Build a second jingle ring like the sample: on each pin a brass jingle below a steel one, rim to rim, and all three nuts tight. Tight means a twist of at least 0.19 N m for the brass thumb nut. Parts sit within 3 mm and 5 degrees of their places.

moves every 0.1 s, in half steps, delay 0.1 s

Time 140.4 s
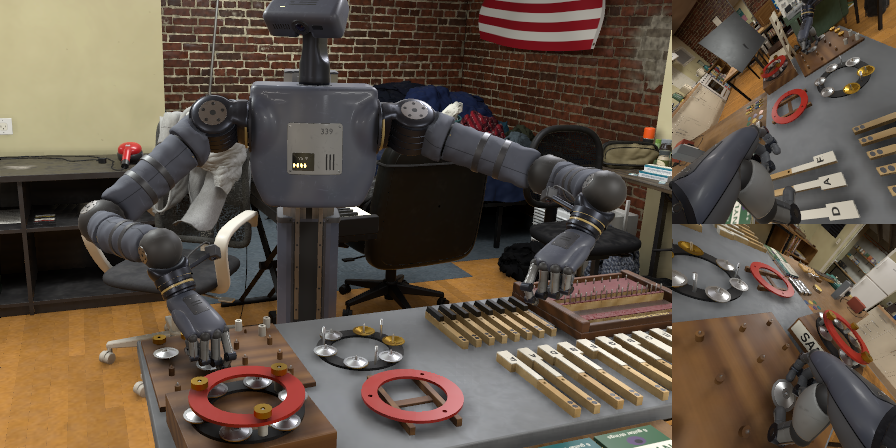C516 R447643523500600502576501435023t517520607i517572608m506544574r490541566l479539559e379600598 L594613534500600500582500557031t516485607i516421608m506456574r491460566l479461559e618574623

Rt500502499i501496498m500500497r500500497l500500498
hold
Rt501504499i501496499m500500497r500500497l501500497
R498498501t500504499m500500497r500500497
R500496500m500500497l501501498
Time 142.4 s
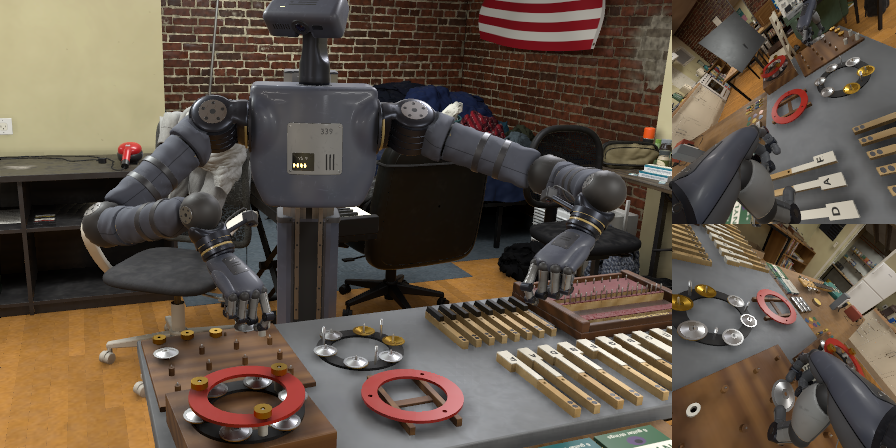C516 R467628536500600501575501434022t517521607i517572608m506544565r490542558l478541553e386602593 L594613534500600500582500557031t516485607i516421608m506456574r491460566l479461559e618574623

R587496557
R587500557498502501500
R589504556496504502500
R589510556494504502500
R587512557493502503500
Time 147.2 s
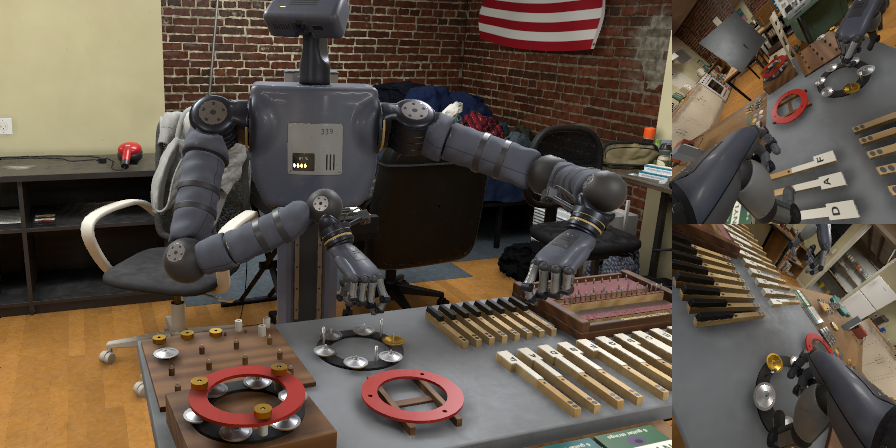C516 R512631566496600493572498431031t516515607i516579608m506544574r490541566l479539559e422616589 L594613534500600500582500557031t516485607i516421608m506456574r491460566l479461559e618574623

R417482468504488498500
R406490463506486498500
R404494462506484498500
R406494462506484498500
R406494462506486498500
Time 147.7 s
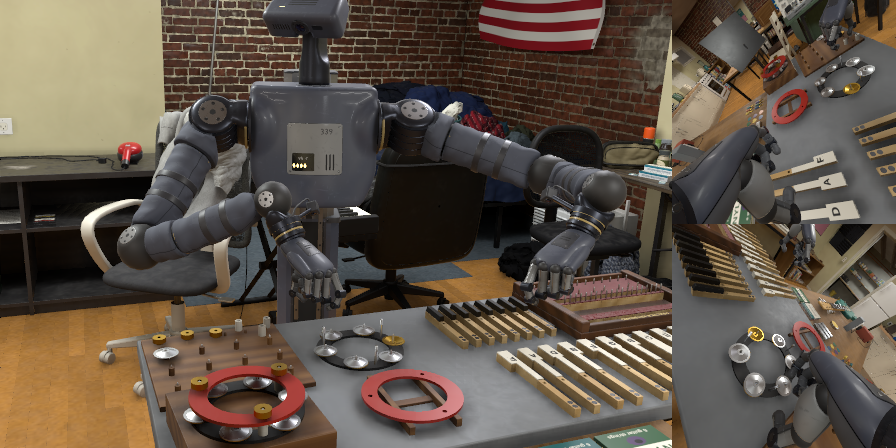C516 R487628556499600497581499441031t516515607i516579608m506544574r490541566l479539559e396608592 L594613534500600500582500557031t516485607i516421608m506456574r491460566l479461559e618574623

R404496462506486498500
R404500462504486498500
R406502462501486497500
R406506462501486497500
R404510462501486497500
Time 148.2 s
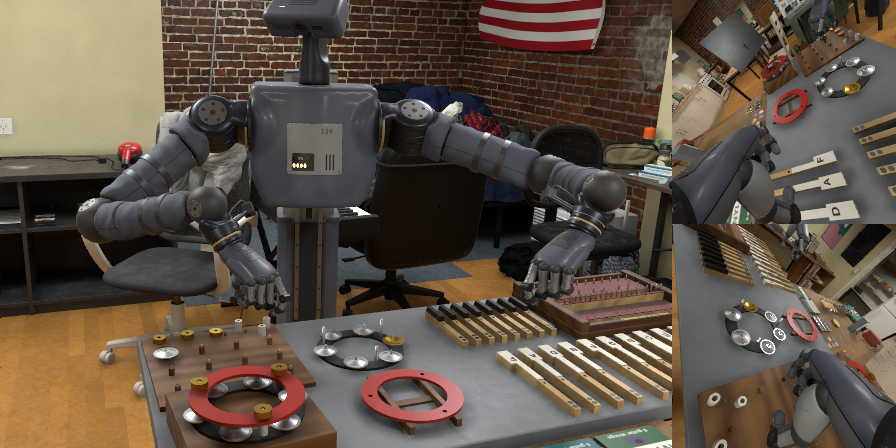C516 R464628547501600499588499452031t516515607i516579608m506544574r490541566l479539559e378599598 L594613534500600500582500557031t516485607i516421608m506456574r491460566l479461559e618574623

R404510462499484498500
R406510463499484498500
R406510463499486498500
R412512466499486498500
R422516470500488500500
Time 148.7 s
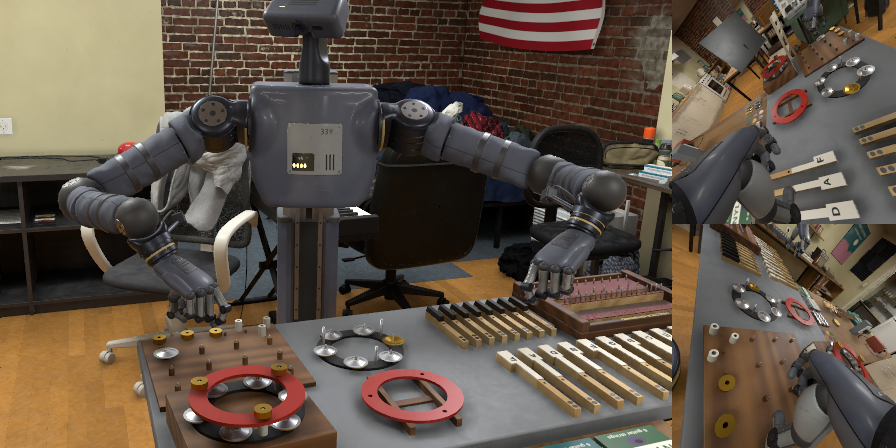C516 R438630537503600499593497464031t516515607i516579608m506544574r490541566l479539559e367590606 L594613534500600500582500557031t516485607i516421608m506456574r491460566l479461559e618574623

R441516477500490500500
R464514487
R484510494500498500500
R495506498
hold
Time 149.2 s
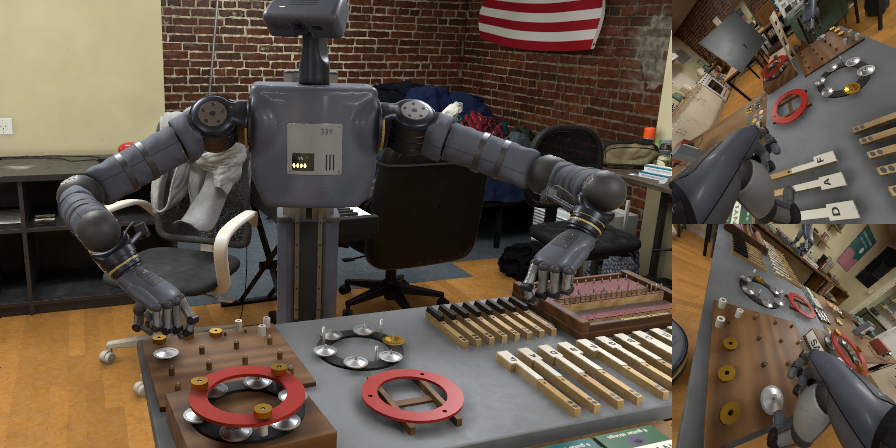C516 R426634532504600499595496470031t516515607i516579608m506544574r490541566l479539559e366589607 L594613534500600500582500557031t516485607i516421608m506456574r491460566l479461559e618574623

hold
hold
R500504500t500498502i500501502
R500510500498498501500
R500520500
R500526500498500501500
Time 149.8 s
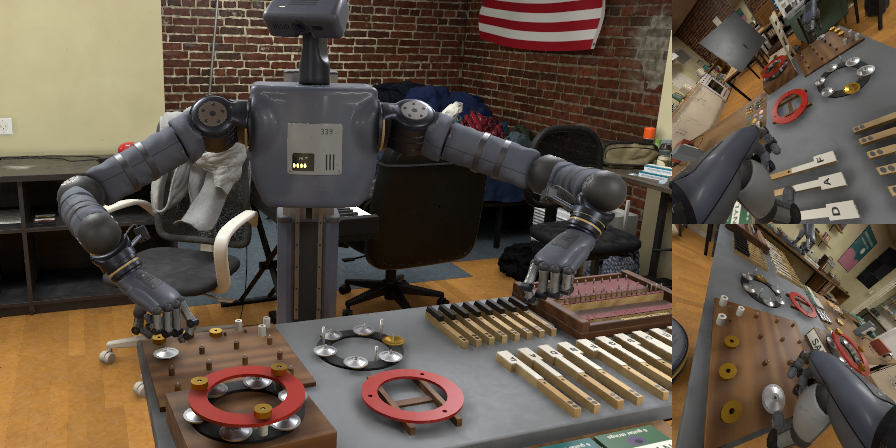C516 R426636532504600499596496471033t516514609i516580610m506544574r490541566l479539559e366590607 L594613534500600500582500557031t516485607i516421608m506456574r491460566l479461559e618574623

R500528500
R501526502498500501500
R501518502
R500510500
R500506500
